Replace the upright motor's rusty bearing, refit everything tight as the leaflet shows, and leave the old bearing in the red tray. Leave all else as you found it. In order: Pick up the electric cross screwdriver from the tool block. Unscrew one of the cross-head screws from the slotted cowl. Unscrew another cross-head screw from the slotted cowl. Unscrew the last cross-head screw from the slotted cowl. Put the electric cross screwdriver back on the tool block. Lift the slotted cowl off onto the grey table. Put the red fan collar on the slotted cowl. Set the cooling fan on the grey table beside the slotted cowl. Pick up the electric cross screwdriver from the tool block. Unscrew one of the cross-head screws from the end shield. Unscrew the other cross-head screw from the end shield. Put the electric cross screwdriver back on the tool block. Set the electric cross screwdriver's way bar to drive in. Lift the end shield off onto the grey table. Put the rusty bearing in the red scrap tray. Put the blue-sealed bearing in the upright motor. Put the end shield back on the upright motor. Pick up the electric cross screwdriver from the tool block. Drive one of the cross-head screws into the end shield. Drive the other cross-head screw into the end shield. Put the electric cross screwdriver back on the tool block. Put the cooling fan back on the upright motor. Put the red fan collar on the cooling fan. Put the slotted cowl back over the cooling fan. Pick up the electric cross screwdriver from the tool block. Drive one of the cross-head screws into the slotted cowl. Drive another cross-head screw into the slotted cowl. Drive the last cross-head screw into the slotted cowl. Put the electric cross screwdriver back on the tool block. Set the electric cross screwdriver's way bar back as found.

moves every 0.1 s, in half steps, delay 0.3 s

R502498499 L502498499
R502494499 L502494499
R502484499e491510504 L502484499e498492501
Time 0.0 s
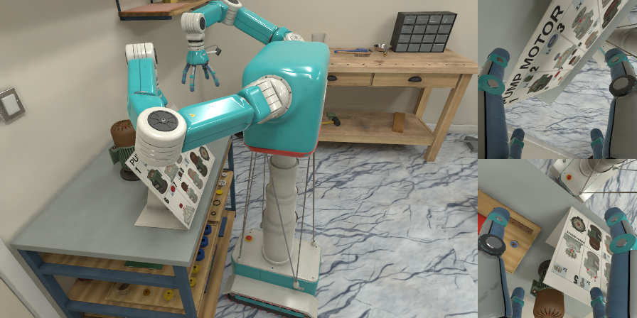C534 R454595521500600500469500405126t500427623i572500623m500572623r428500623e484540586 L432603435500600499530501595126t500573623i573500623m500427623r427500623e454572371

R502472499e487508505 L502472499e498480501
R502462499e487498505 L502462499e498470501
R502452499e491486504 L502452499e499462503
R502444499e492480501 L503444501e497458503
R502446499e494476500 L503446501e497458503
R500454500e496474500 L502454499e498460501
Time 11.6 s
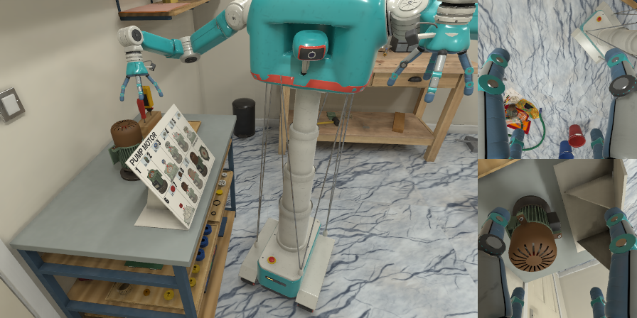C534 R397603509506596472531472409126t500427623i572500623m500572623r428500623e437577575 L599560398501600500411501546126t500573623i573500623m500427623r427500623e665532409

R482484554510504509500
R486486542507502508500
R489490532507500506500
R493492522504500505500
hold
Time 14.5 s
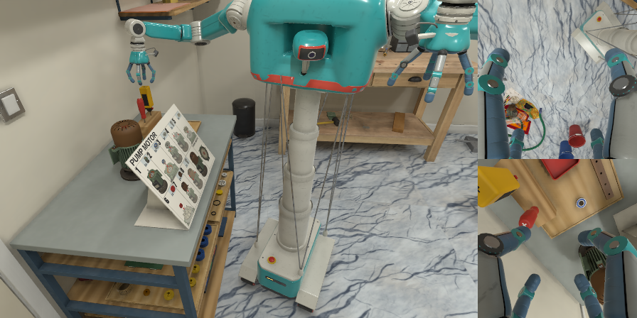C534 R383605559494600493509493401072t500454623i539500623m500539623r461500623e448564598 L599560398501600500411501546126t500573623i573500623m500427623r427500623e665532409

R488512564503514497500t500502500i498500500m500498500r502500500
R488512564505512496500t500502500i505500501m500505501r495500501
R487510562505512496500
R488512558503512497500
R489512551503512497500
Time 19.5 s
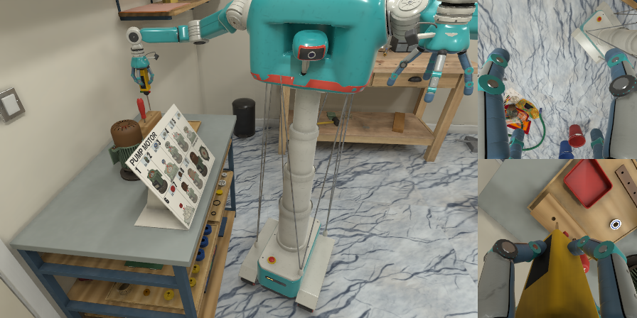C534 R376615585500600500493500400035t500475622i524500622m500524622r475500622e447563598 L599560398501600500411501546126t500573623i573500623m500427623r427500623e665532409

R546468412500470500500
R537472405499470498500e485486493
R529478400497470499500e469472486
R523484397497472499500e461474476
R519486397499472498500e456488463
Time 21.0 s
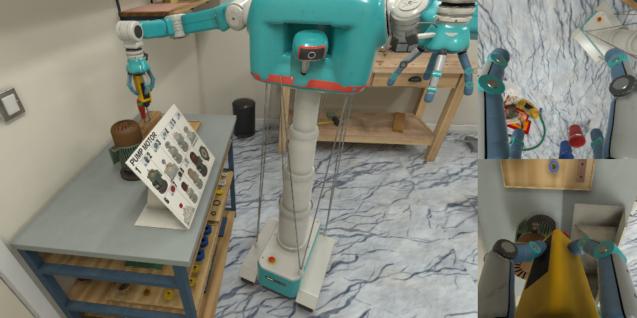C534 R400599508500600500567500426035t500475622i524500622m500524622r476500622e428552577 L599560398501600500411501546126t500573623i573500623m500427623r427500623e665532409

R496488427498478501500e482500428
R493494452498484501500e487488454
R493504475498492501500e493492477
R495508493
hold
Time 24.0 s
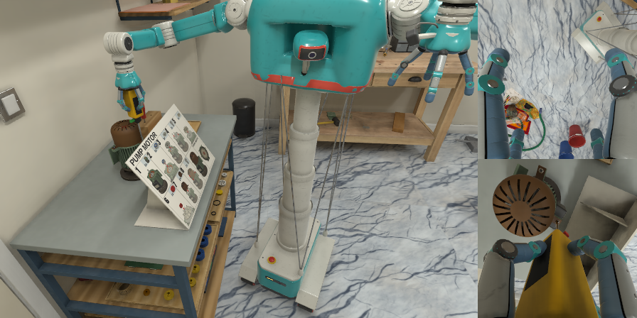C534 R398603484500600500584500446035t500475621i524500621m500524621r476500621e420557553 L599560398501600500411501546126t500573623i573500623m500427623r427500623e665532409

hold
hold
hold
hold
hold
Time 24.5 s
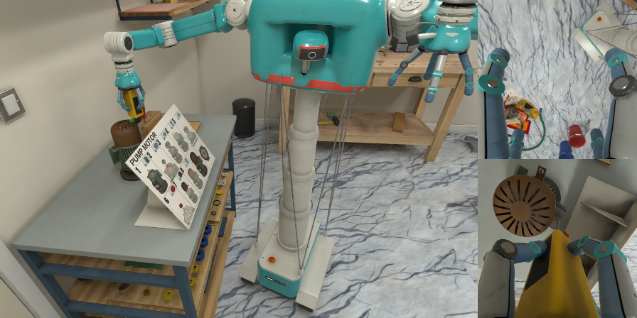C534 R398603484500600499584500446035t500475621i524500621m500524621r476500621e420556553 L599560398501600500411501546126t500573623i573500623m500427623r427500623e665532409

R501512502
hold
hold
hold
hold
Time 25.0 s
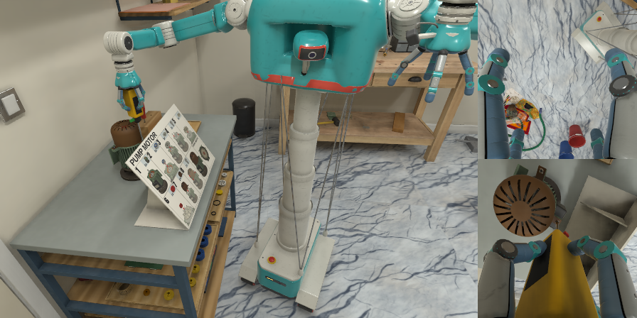C534 R398603484499600499584500446035t500475621i524500621m500524621r476500621e420556553 L599560398501600500411501546126t500573623i573500623m500427623r427500623e665532409

R501512502
hold
hold
R501512504
R501510504
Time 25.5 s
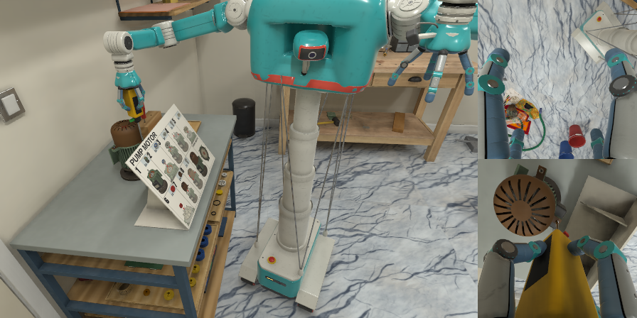C534 R398603484499600499584500446035t500475621i524500621m500524621r476500621e420556553 L599560398501600500411501546126t500573623i573500623m500427623r427500623e665532409

R501498504
R501486502
R499472496
R497464486
R488474468
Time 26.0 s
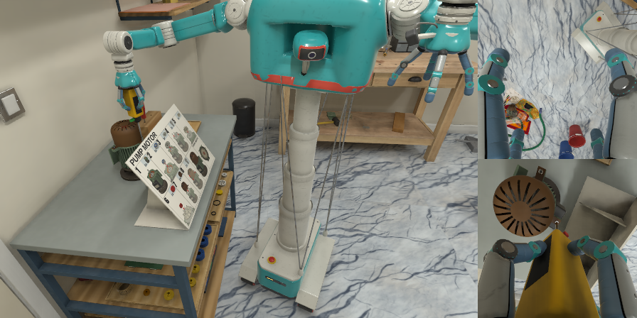C534 R398603484500600500584500446035t500475622i524500621m500524621r476500622e420556553 L599560398501600500411501546126t500573623i573500623m500427623r427500623e665533409

R469488452
R438494448
R417496461
R413496485
R423496505
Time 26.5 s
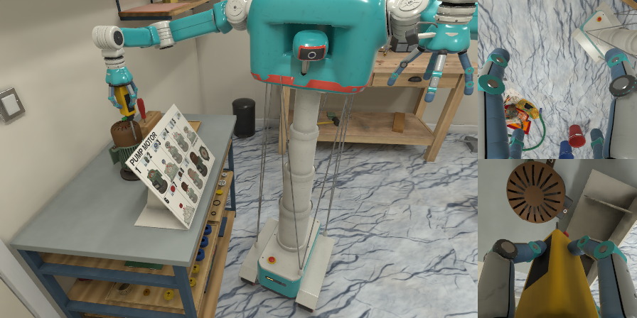C534 R392598476501600500584499446035t500475622i524500621m500524621r476500622e419555545 L599560398501600500411501546126t500573623i573500623m500427623r427500623e665532409

R449502513
R474510510
R489506506
hold
hold
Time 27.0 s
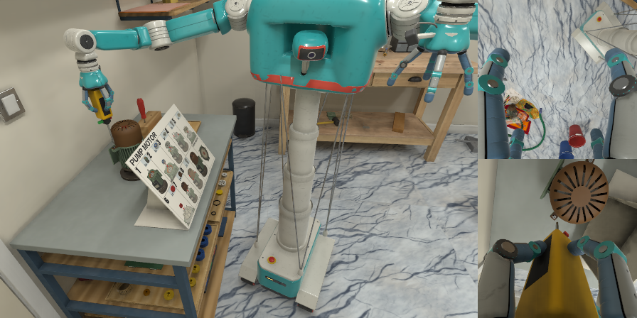C534 R373599474501600500584499446035t500475622i524500621m500524621r476500622e418553530 L599560398501600500411501546126t500573623i573500623m500427623r427500623e665532409

hold
hold
R500500506500502500500
R499504509
R498506507
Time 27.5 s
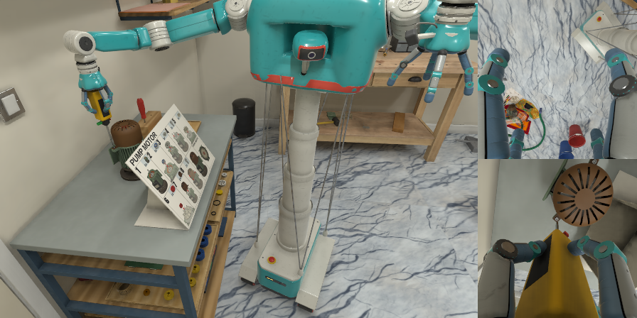C534 R373600474500600500584500446035t500475622i524500621m500524621r476500622e418553530 L599560398501600500411501546126t500573623i573500623m500427623r427500623e665532409

R501506504
R503506501
R503508501
R501510502
R501512502
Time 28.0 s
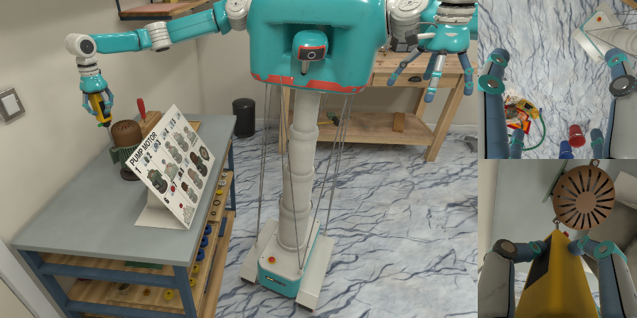C534 R372602475500600500584500445035t500475622i524500621m500524621r476500622e419554531 L599560398501600500411501546126t500573623i573500623m500427623r427500623e665532409

R501514502
hold
R501512502
R501512502502500499500
hold
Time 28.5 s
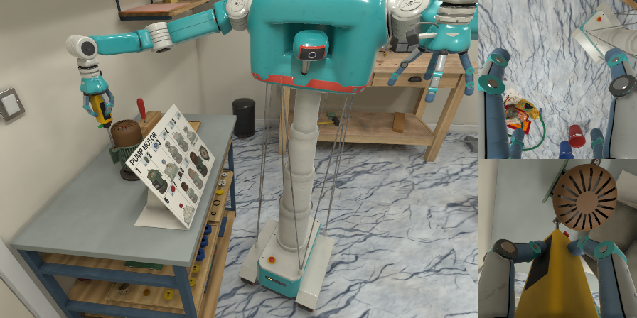C534 R372603475500600499584500445035t500475621i524500621m500524621r476500621e419555530 L599560398501600500411501546126t500573623i573500623m500427623r427500623e665532409

hold
hold
hold
hold
R501512502
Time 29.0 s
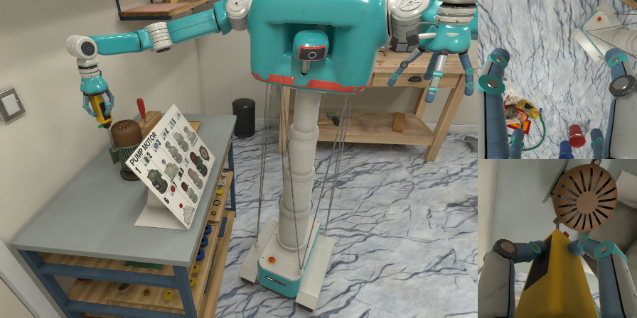C534 R372603475500600500584500445035t500475621i524500621m500524621r476500621e419555530 L599560398501600500411501546126t500573623i573500623m500427623r427500623e665532409

hold
R501512504
hold
R501512502
R501512502
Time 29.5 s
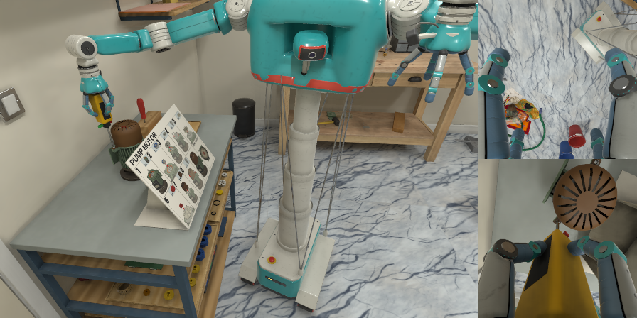C534 R372603475500600500584500445035t500475621i524500621m500524621r476500621e419555530 L599560398501600500411501546126t500573623i573500623m500427623r427500623e665532409

hold
hold
hold
R501512502
hold
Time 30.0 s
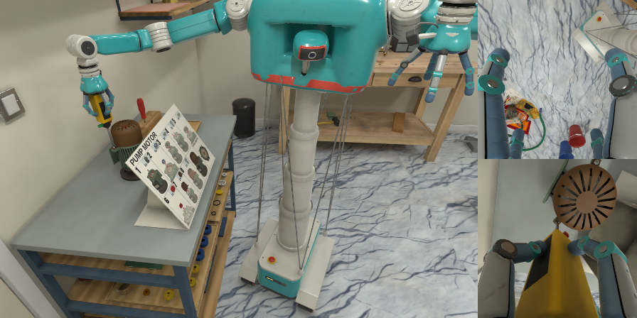C534 R372603475499600500584500445035t500475621i524500621m500524621r476500621e419555530 L599560398501600500411501546126t500573623i573500623m500427623r427500623e665532409

hold
hold
hold
R501512502
hold
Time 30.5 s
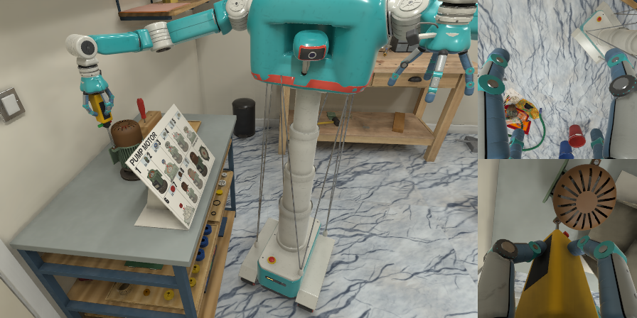C534 R372603475499600500584500445035t500475621i524500621m500524621r476500621e419555530 L599560398501600500411501546126t500573623i573500623m500427623r427500623e665532409

hold
hold
R501500504
R501488504
R506476500
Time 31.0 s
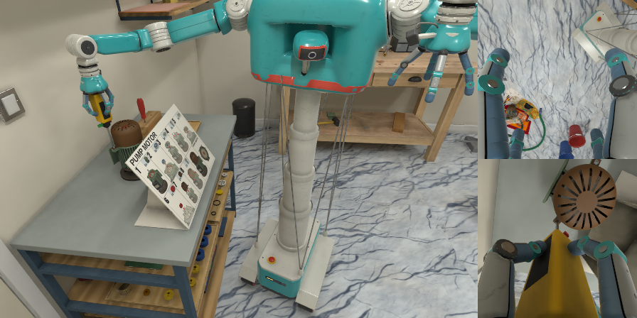C534 R372603475499600500584500445035t500475621i524500621m500524621r476500621e419555530 L599560398501600500411501546126t500573623i573500623m500427623r427500623e665532409

R518464496
R541470491
R564484489
R582494501
R591494521
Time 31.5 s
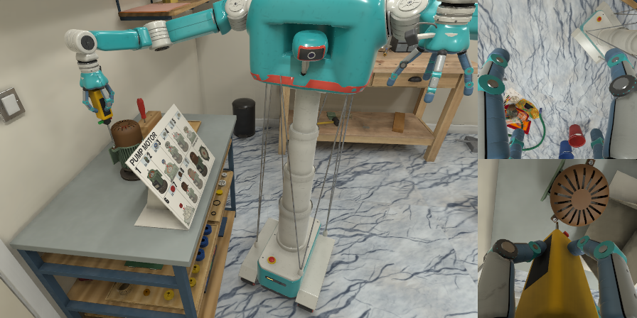C534 R375598474500600500584500445035t500475622i524500621m500524621r476500622e418553531 L599560398501600500411501546126t500573623i573500623m500427623r427500623e665532409

R584494552
R565494576
R537496593
R510496601
R481496597
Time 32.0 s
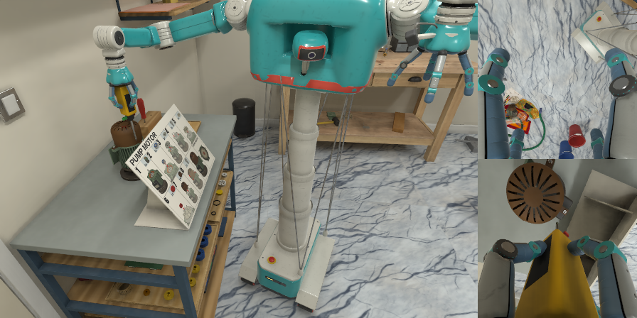C534 R396598480499600500584501445035t500475622i524500621m500524621r476500622e419556545 L599560398501600500411501546126t500573623i573500623m500427623r427500623e665532409

R457494584
R443496558
R441498531
R457504512
R478508504
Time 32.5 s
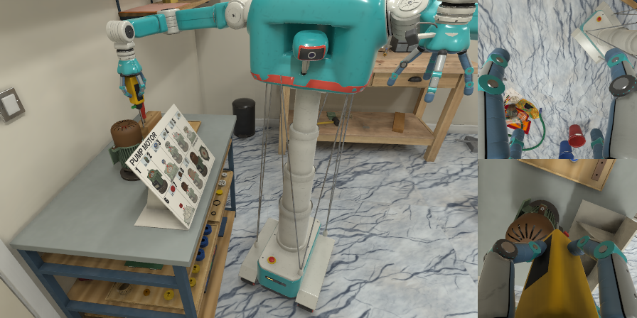C534 R393597504500600500584500445035t500475622i524500621m500524621r476500622e423546569 L599560398501600500411501546126t500573623i573500623m500427623r427500623e665532409

R494506500
hold
hold
hold
hold
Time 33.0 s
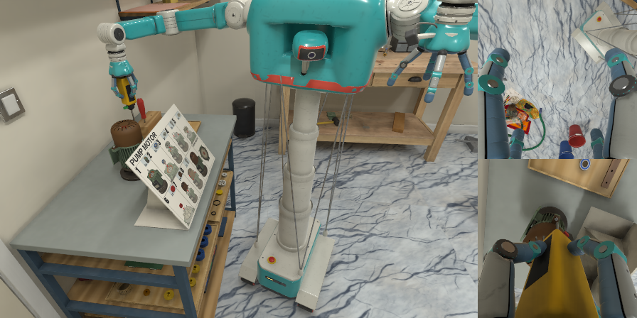C534 R385600506500600500584500445035t500475622i524500621m500524621r476500622e423547568 L599560398501600500411501546126t500573623i573500623m500427623r427500623e665532409

hold
R498498507
R496502512
R496506508498500501500
R499508503
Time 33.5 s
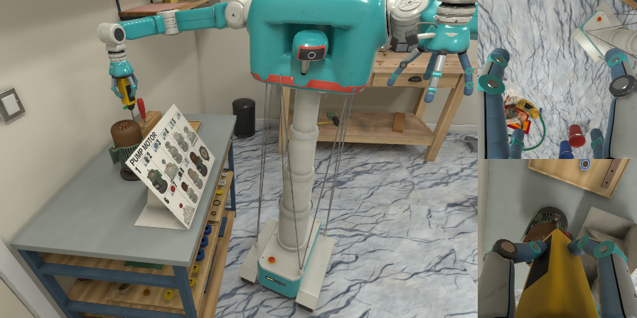C534 R385600506500600500584500445035t500475622i524500621m500524621r476500622e423547568 L599560398501600500411501546126t500573623i573500623m500427623r427500623e665532409

R503508501
R503508501
R503510501
R501512502
R501512502
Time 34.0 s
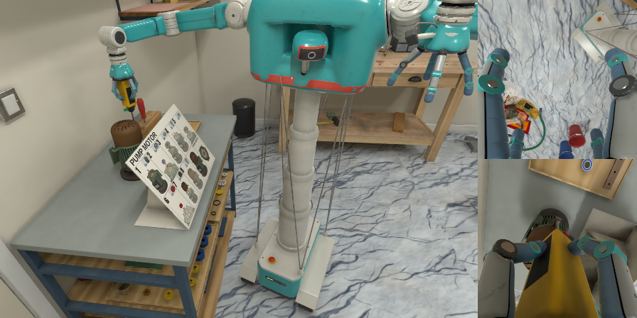C534 R384603507500600500584500445035t500475622i524500621m500524621r476500622e423548569 L599560398501600500411501546126t500573623i573500623m500427623r427500623e665532409

hold
hold
hold
hold
hold
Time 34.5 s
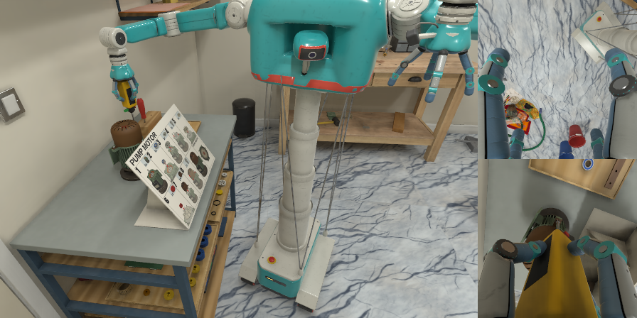C534 R384603507499600499584500445035t500475621i524500621m500524621r476500621e423549569 L599560398501600500411501546126t500573623i573500623m500427623r427500623e665532409

hold
R501510504
hold
hold
R499510503
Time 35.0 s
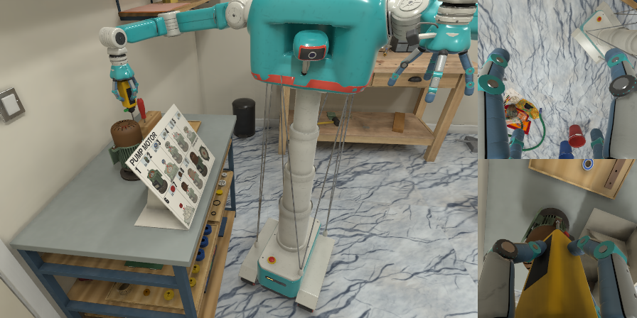C534 R384603507499600499584500445035t500475621i524500621m500524621r476500621e423549569 L599560398501600500411501546126t500573623i573500623m500427623r427500623e665532409

hold
hold
hold
R501510504
hold
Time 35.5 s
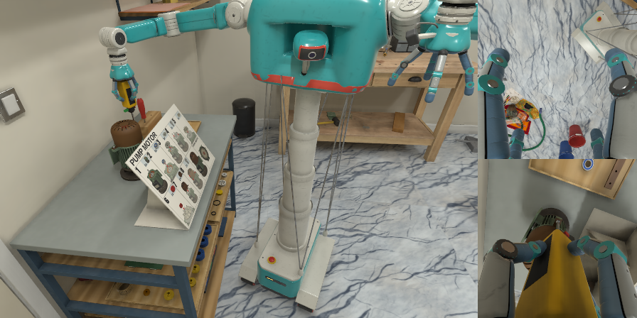C534 R384603507500600499584500445035t500475621i524500621m500524621r476500621e423549569 L599560398501600500411501546126t500573623i573500623m500427623r427500623e665532409

hold
R501500502
R501488502
R500474500
R502464499
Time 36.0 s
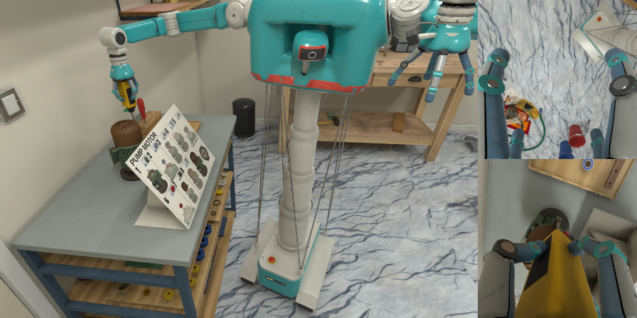C534 R384603507500600499584500445035t500475622i524500621m500524621r476500621e423549569 L599560398501600500411501546126t500573623i573500623m500427623r427500623e665532409

R503478497
R503496497
hold
hold
hold
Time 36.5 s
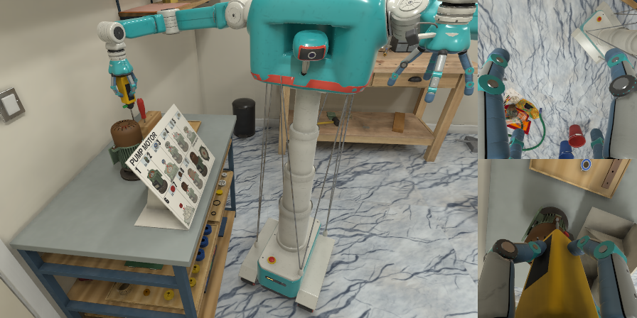C534 R385599507500600500584500445035t500475622i524500621m500524621r475500622e423546569 L599560398501600500411501546126t500573623i573500623m500427623r427500623e665532409

hold
hold
R499500503500498500500
R498504505
R500506504
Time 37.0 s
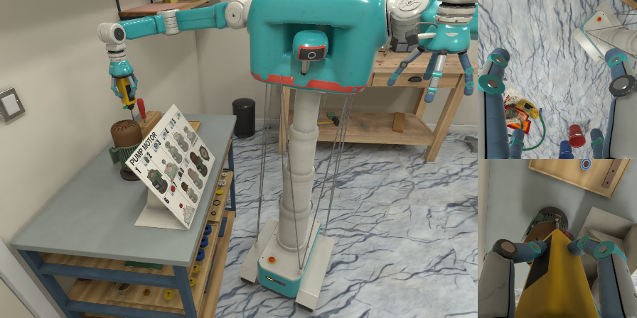C534 R385600506500600500584500445035t500475622i524500621m500524621r475500622e423547569 L599560398501600500411501546126t500573623i573500623m500427623r427500623e665532409

R501508504
R501508502
R501510502
R503510501
R503514501
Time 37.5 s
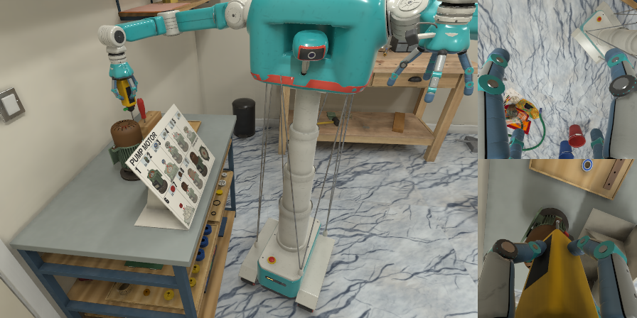C534 R384602507500600500584500446035t500475622i524500621m500524621r475500622e423548569 L599560398501600500411501546126t500573623i573500623m500427623r427500623e665532409

hold
R500514504502500499500
hold
hold
R501514504
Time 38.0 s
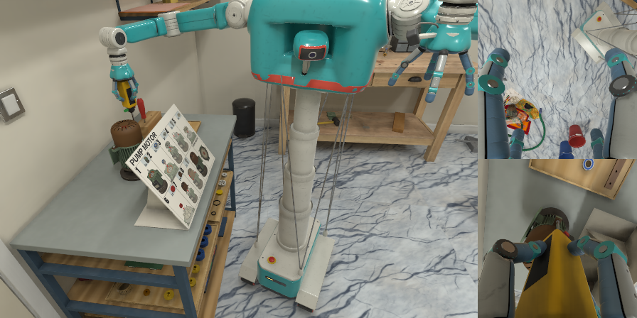C534 R384603507499600499584500446035t500475621i524500621m500524621r475500621e423549568 L599560398501600500411501546126t500573623i573500623m500427623r427500623e665532409

hold
R501512502
hold
hold
hold
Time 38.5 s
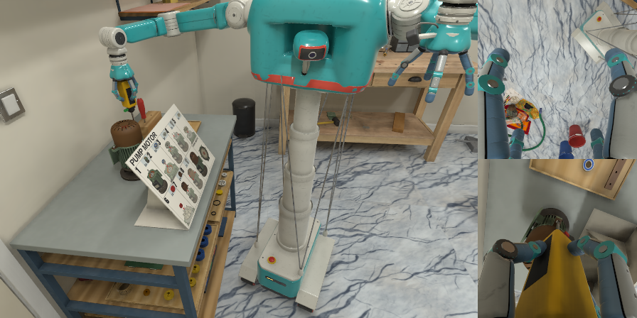C534 R384603507499600500584500446035t500475621i524500621m500524621r475500621e423549568 L599560398501600500411501546126t500573623i573500623m500427623r427500623e665532409

R500512504
R500512504
hold
hold
hold
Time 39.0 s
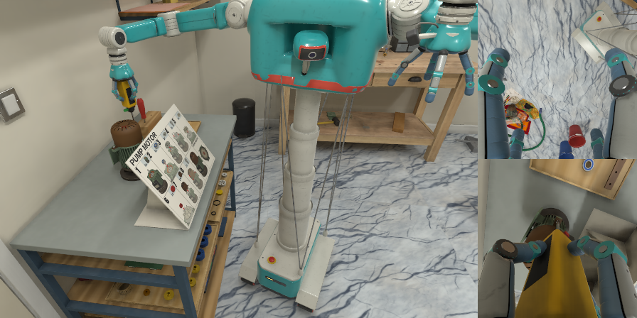C534 R384603507499600500584501446035t500475621i524500621m500524621r475500621e423549568 L599560398501600500411501546126t500573623i573500623m500427623r427500623e665532409

hold
hold
hold
hold
hold
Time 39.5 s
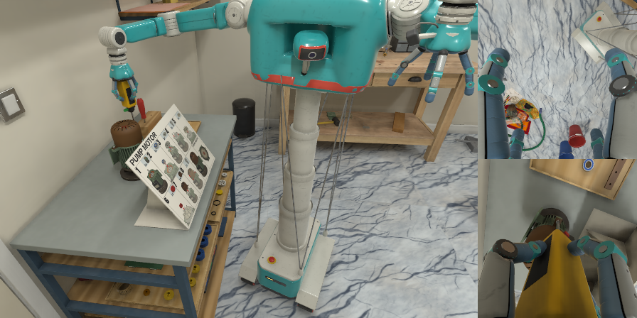C534 R384603507499600500584501446035t500475621i524500621m500524621r475500621e423549568 L599560398501600500411501546126t500573623i573500623m500427623r427500623e665532409

hold
hold
hold
hold
R501506504
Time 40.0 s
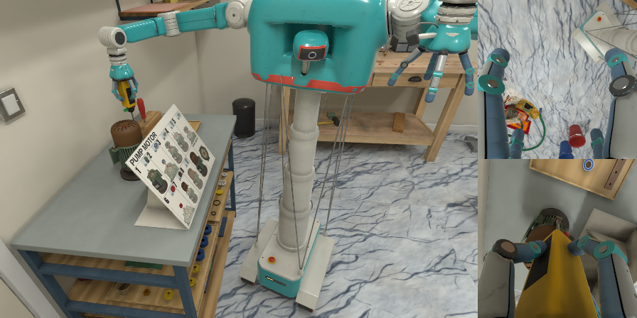C534 R384603507499600500584500446035t500475621i524500621m500524621r475500621e423549568 L599560398501600500411501546126t500573623i573500623m500427623r427500623e665532409

R501498504
R499492503
R501484502
R503478501
R503478501
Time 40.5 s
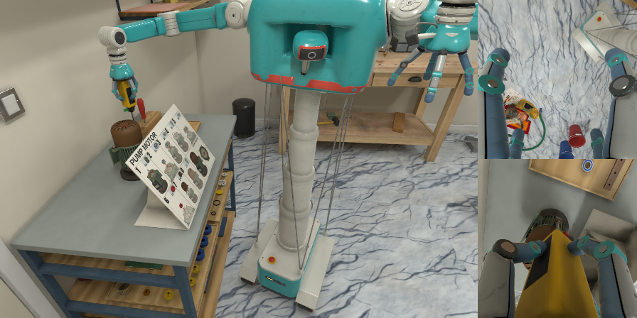C534 R384603507500600500584500446035t500475622i524500621m500524621r475500622e423548568 L599560398501600500411501546126t500573623i573500623m500427623r427500623e665533409

hold
hold
hold
hold
R502496512500504500500
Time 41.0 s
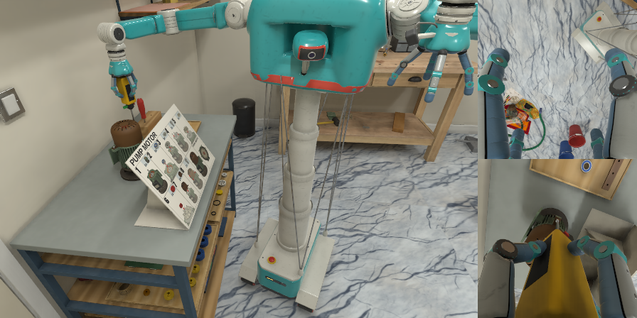C534 R384600507500600500584500446035t500475622i524500621m500524621r475500622e423547569 L599560398501600500411501546126t500573623i573500623m500427623r427500623e665532409

R504498526500510500500
R506502549500518500500
R506506568498524501500
R508508589500530500500
R507510600500536500500
R509512603500538500500
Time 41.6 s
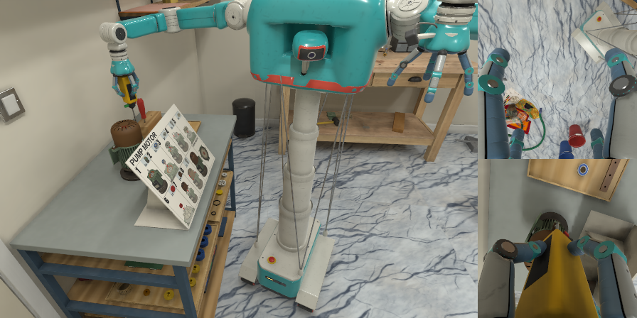C534 R385600512500600500580500440035t500475622i524500621m500524621r475500622e425545573 L599560398501600500411501546126t500573623i573500623m500427623r427500623e665532409

R508512606500538500500
R508510606502538499500
R507510604502536499500
R506512602500536500500
R500514603500538500500
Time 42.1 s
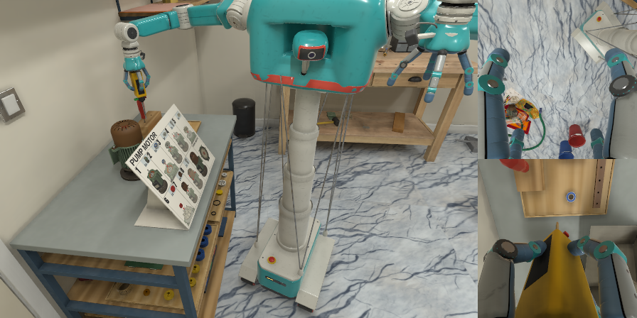C534 R387604538500600499556499417035t500475622i524500621m500524621r475500622e437546592 L599560398501600500411501546126t500573623i573500623m500427623r427500623e665532409

R489516600500540500500
R476518596500540500500
R461522589502538499500
R449522581502538499500
R450522566501532502500
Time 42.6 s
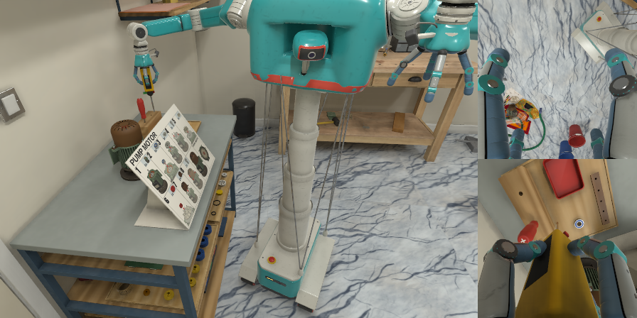C534 R387609566500600499524499403035t500475622i524500621m500524621r475500622e449550604 L599560398501600500411501546126t500573623i573500623m500427623r427500623e665532409

R458522548501524502500
R474522527500514500500
R487520511500506500500
R497510503
hold
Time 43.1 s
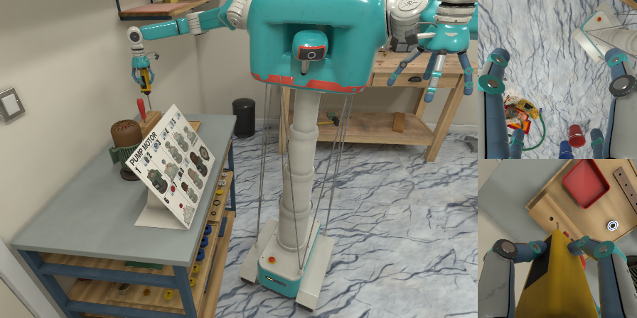C534 R375616586500600499492499400035t500475622i524500621m500524621r475500622e446554600 L599560398501600500411501546126t500573623i573500623m500427623r427500623e665532409

hold
hold
hold
R501506502
R501516504502502499500
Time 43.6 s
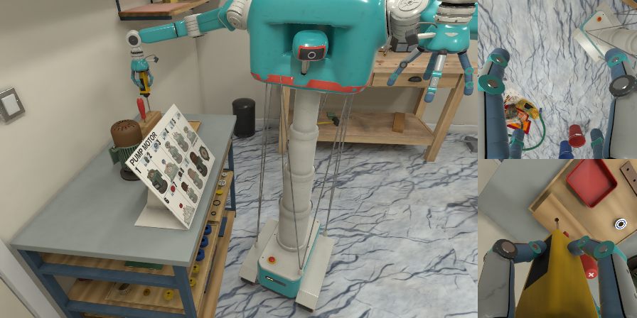C534 R374619588500600499490499401035t500475622i524500621m500524621r475500622e445556599 L599560398501600500411501546126t500573623i573500623m500427623r427500623e665532409

R501522504
R501524502
R502532499
R500540500
R501546502
